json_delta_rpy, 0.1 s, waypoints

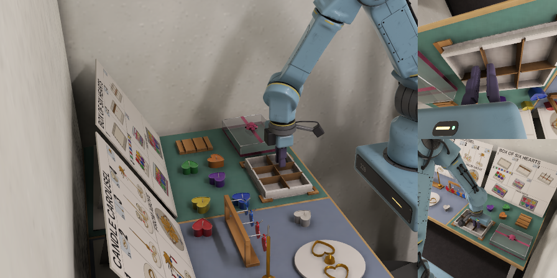R 443 -9 32, 0 0 -100, 0 100 0, 13. Camera 878 1160 745, -18 -87 -46, -97 23 -4

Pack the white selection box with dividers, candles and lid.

{"arm": {"position": {"x": 4.8, "y": -0.3, "z": 12.4}, "rotation": {"roll": 0.0, "pitch": 0.0, "yaw": -0.6}}}
